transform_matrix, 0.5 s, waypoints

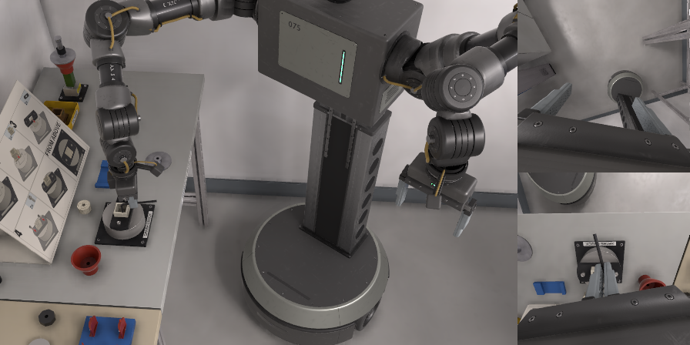R 567 -252 121, -1 2 -100, 70 72 1, 4. L 415 445 464, 0 0 -100, 0 -100 0, 110. Camera 1184 621 1413, -52 -39 -76, -60 80 0
right matrix: -0.716 0.698 -0.013 0.567 0.698 0.716 0.020 -0.252 0.023 0.005 -1.000 0.121; gripper: 0.004
left matrix: 1.000 0.000 0.000 0.415 0.000 -1.000 0.000 0.445 0.000 0.000 -1.000 0.464; gripper: 0.110

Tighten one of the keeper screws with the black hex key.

right matrix: -0.892 0.452 -0.030 0.585 0.450 0.892 0.053 -0.255 0.051 0.034 -0.998 0.113; gripper: 0.000
left matrix: 1.000 -0.001 0.000 0.415 -0.001 -1.000 0.000 0.445 0.000 0.000 -1.000 0.464
